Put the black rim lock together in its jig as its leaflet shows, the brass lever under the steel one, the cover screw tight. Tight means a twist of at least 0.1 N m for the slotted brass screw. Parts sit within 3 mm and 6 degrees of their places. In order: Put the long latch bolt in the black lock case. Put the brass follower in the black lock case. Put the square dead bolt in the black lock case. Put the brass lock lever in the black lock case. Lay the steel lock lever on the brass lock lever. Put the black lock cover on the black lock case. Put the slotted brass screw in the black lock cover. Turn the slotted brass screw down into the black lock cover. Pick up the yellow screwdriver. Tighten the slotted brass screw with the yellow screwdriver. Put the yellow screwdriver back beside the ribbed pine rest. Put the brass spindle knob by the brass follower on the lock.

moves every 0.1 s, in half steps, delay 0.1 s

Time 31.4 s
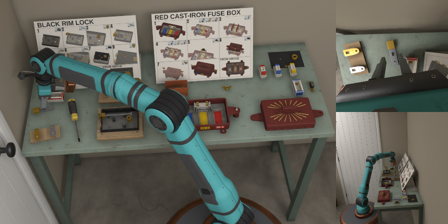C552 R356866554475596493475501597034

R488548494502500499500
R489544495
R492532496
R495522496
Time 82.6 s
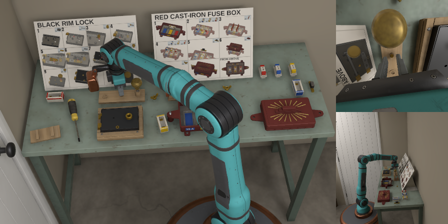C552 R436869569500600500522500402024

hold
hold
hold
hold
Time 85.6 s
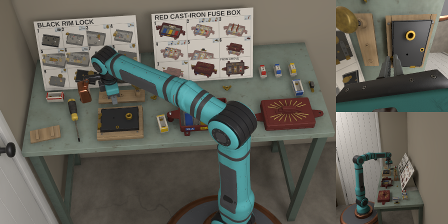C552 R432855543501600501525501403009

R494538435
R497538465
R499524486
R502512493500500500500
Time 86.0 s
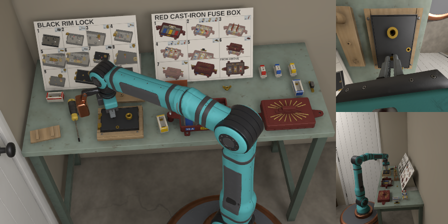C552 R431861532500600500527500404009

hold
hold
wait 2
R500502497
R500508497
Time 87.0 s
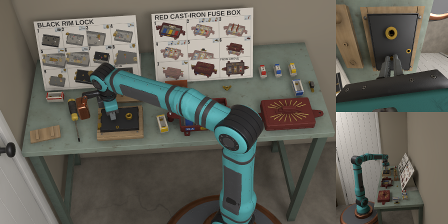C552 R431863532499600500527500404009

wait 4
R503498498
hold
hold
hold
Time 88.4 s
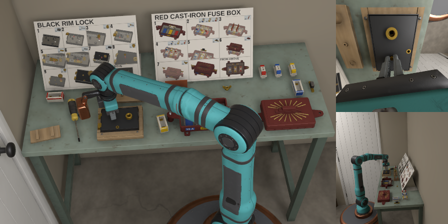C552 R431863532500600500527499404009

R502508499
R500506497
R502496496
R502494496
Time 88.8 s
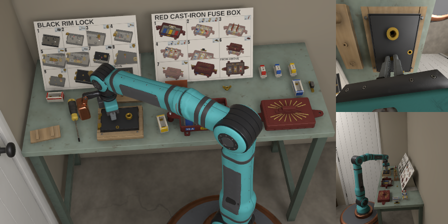C552 R431864533500600500528500404009

hold
hold
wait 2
R502496496500528500500
R502496496500558500500
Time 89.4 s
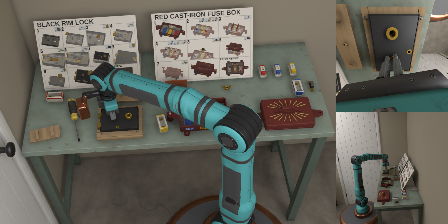C552 R431863532500600500528500404009

R502496496500596500500
R502498496500624500500
R503498498500640500500
R503498498500648500500
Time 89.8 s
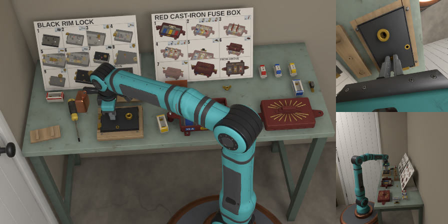C552 R431863533500600500477500403009

R503498498500652500500
R503498498502652499500
R503498498500652497500
R503498498500652497500
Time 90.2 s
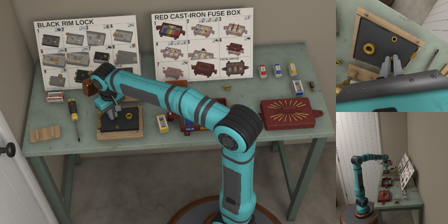C552 R431863533500600500419499442009

R503498498500652500500
R503498498500652500500
R505498496502652499500
R505498496500652497500
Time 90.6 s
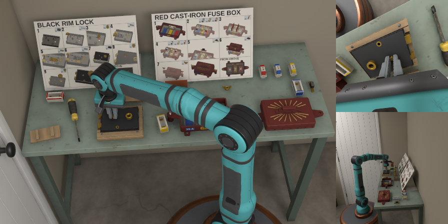C552 R431863533499600500405500531009

R505498496500652497500
R505498496499652498500
R504498495499652498500
R504498495499648498500
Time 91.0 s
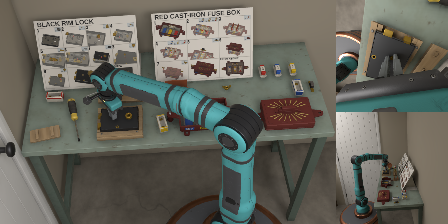C552 R431864533500600500459500591009

R504498495499632498500
R504498495499610498500
R504498495499572498500
R504498495499540498500
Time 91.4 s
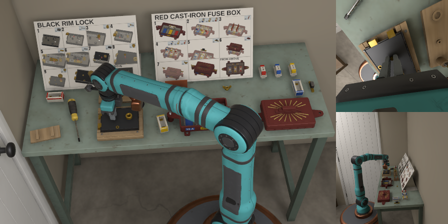C552 R431864533500600500522500598009

hold
hold
hold
hold
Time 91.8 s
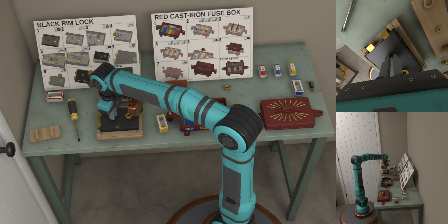C552 R431864532500600500539500592009

R500498497500500500500
hold
hold
hold
R500498497500500500500
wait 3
R502498499500494500510
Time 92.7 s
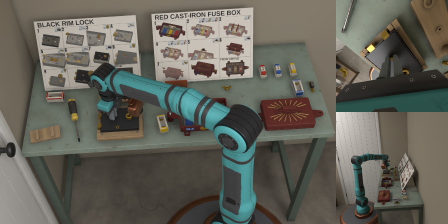C552 R431864532500600500540500592009

R503498498500468500508
R505498496500438500500
R505496496500402500500
R503496498500378500500
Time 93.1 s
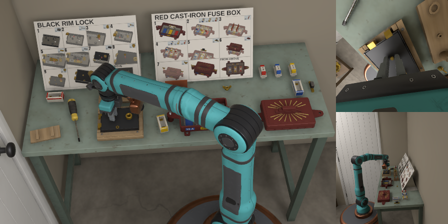C552 R432864532500600500514500599017

R502496499500362500500
R502498499500356500500
R502498499500354500500
R502498499500354500500
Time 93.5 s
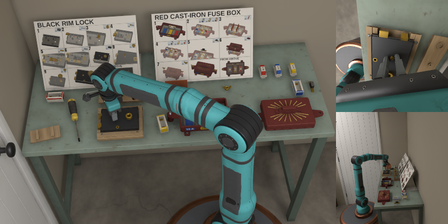C552 R432864532501600499441501581017

R500498497501354502500
R499498498501354502500
R500496497500354503500
R500496497500354500500
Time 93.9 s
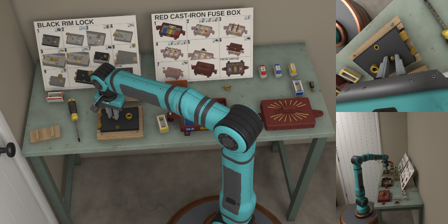C552 R432864533500600500403500524017

R500498497500354500500
R500498497500352500500
R500498497498352501500
R500498497498352501500
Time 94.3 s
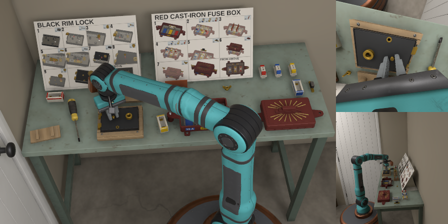C552 R431864532501600500415501447017

R500498497498354501500
R500498497500354500500
R500496497500354500500
R500496497498354501500
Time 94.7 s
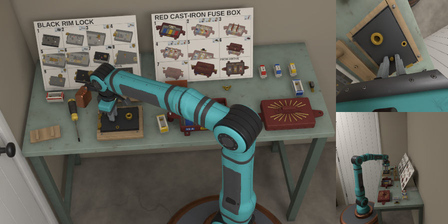C552 R431864532501600500490500401017

R502496496498354501500
R502498496498354501500
R502498496500354500500
R502498496500354500500
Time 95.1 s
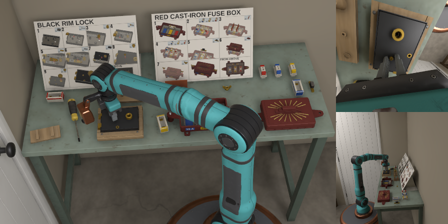C552 R431864532500600500564500424017

R502498496500354500500
R503498498498352501500
R502498499500352500500
R502496499500354500500
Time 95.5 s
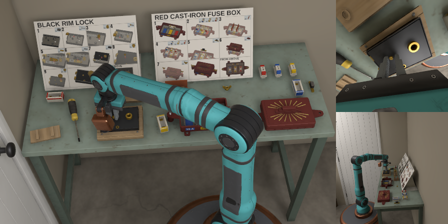C552 R432864532500600500599500484017

R502496499500364500500
R503496498500378500500
R503498498500428500500
R500498497500492500483
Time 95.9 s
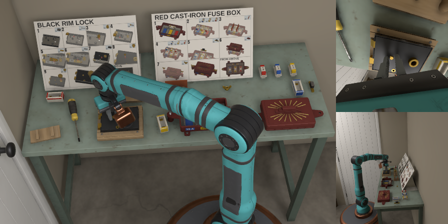C552 R432863532500600500582500557017

R500498497500558500500
R500498497500604500500
R500498497502630499500
R500498497500642500500
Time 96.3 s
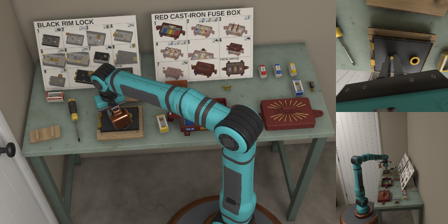C552 R431864532500600500598500519009

R502498499500646500500
R502498499500646500500
R502498499500648500500
R502498499500648500500
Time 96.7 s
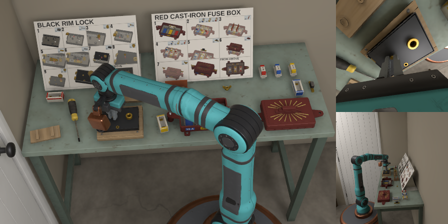C552 R431864532500600500582500443009

R503498498500648500500
R504498499499646498500
R504498499499646498500
R506498498499646498500
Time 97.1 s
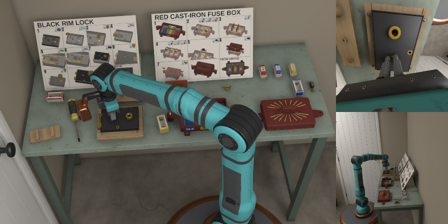C552 R431864532499600500526500403009

R506498498500648497500
R506498495500648497500
R506498495500648497500
R506498495499646498500
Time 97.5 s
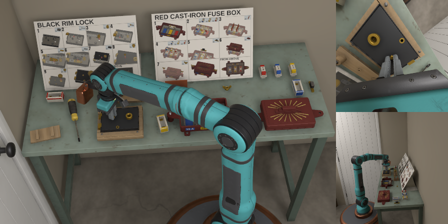C552 R431864533499600500448500415009

R506498495499646498500
R505498494499646498500
R505498494499646498500
R504498492499648498500
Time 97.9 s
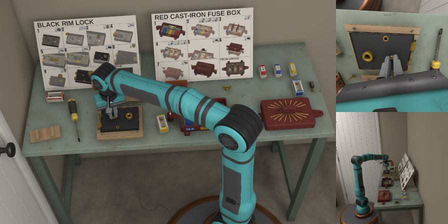C552 R431864533499600501401499488009

R504498492497648500500
R504498492497648500500
R503498490497646500500
R501498492497646500500
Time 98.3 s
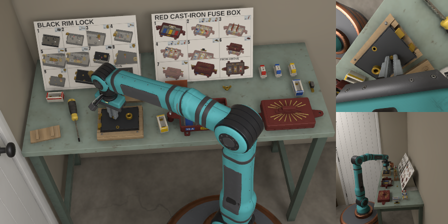C552 R432864533500600501417499555009

R501498492497646500500
R501498492497646500500
R500498493498642501500
R500498493498628501500
